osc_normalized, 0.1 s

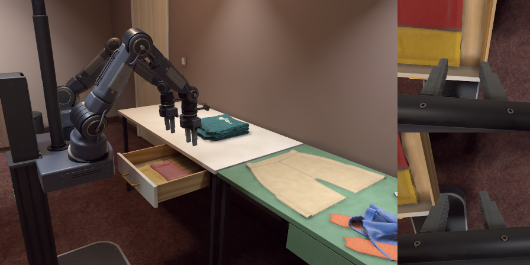R 489 -253 987, 9 0 -100, 1 -100 0, 40. L 489 -53 986, 9 0 -100, 1 -100 0, 42. Base. Camera -210 -1347 1491, 53 78 -33, 83 -55 2

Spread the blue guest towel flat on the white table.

[0.000, 0.000, 0.000, 0.000, 0.000, 0.000, 0.27, 0.000, 0.000, 0.000, 0.000, 0.000, 0.000, 0.24, 0.051, -0.130, 0.001]
